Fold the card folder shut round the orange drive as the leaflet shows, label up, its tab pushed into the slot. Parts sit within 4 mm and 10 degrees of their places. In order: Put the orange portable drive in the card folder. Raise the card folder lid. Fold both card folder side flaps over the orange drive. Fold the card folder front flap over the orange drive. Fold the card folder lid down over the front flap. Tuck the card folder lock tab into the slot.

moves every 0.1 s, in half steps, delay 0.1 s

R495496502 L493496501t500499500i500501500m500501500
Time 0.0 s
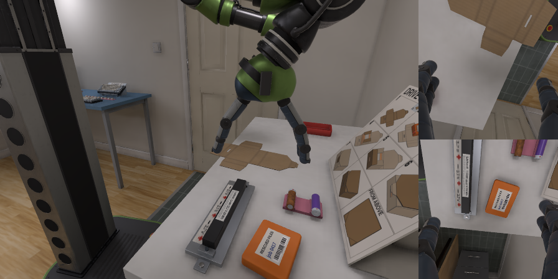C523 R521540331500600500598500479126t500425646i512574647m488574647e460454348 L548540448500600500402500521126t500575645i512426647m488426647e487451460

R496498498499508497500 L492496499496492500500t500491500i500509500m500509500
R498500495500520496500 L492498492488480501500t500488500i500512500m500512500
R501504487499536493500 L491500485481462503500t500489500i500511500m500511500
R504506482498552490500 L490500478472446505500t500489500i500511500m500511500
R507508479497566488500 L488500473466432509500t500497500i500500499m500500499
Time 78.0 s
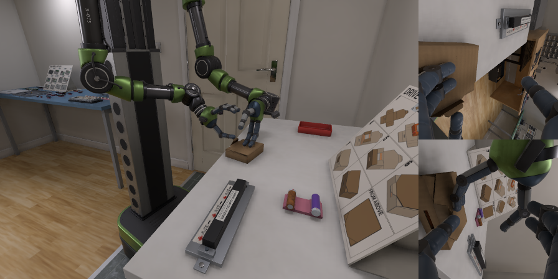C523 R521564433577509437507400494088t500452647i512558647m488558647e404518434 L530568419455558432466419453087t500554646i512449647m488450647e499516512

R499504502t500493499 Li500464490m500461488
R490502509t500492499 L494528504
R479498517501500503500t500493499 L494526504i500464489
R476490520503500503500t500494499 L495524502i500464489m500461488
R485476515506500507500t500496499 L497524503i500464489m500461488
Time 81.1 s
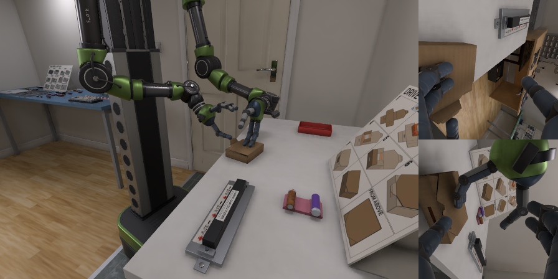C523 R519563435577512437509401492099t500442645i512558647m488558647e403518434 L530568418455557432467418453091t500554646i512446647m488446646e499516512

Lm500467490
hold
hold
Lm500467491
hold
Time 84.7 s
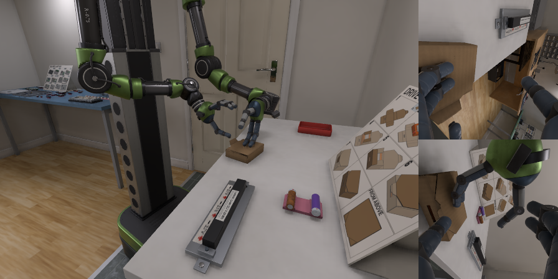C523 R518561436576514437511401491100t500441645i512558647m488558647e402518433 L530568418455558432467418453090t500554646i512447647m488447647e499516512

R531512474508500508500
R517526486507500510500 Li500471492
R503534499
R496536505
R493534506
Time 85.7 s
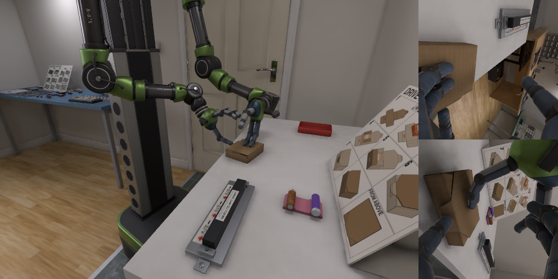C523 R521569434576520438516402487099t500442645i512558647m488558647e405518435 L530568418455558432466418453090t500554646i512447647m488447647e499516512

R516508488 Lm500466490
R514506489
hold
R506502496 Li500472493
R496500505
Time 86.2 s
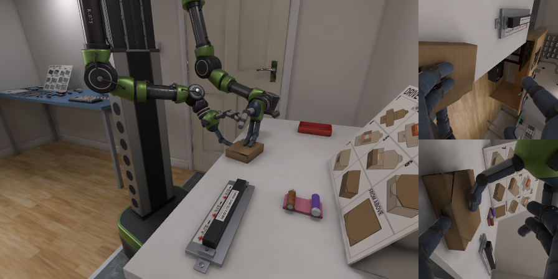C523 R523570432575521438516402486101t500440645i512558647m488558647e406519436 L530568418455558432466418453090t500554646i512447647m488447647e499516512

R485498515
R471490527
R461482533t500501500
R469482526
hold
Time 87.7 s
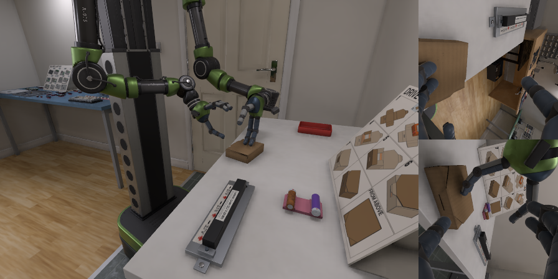C523 R512561437576521438516402487100t500440645i512558647m488558647e398518431 L529563417454558433467418452115t500554646i512424642m488421640e496517513

R454440500 L531404568i500520505m500520506
R463450499 L533406574i500523505m500528508
R472464499 L529422563i500519504m500526507
R480476500 L522442549m500515503
R488486501 L513466530
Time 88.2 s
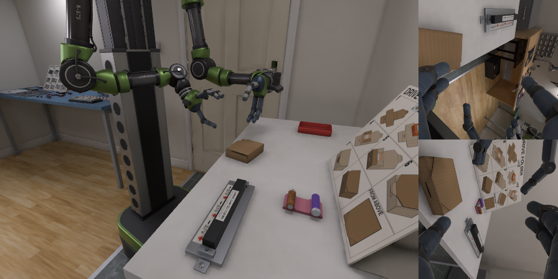C523 R505550437576521438516402487100t500440645i512558647m488558647e392516426 L535545429454557432468418453094t500554646i512444646m488442646e492518519

L506482516
hold
Lm500501500
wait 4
R495498502
hold
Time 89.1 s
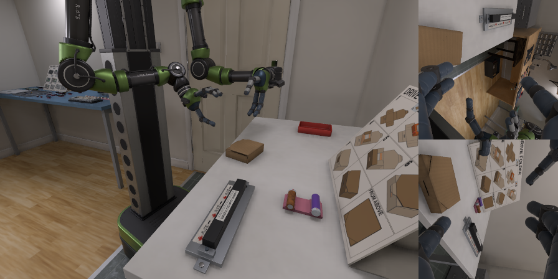C523 R504549437575521438516402487100t500440645i512558647m488558647e391515425 L536542432454557432468418453090t500554646i512446647m488446646e492518519

hold
hold
hold
hold
hold
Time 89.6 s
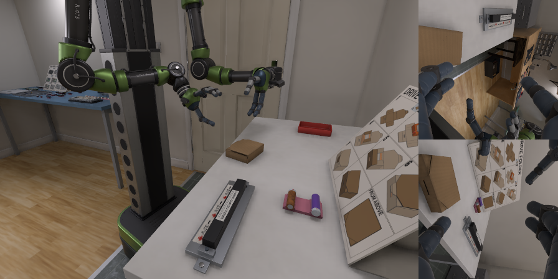C523 R503549437575521438516402487100t500440645i512558647m488558647e391515425 L536542432454557432468418453090t500554646i512446647m488446646e492518519

hold
hold
hold
hold
hold
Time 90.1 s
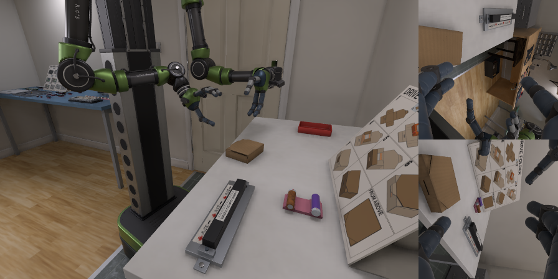C523 R503549437575521438516402487100t500440645i512558647m488558647e391515425 L536542432454557432468418453090t500554646i512446647m488446646e492518519

done
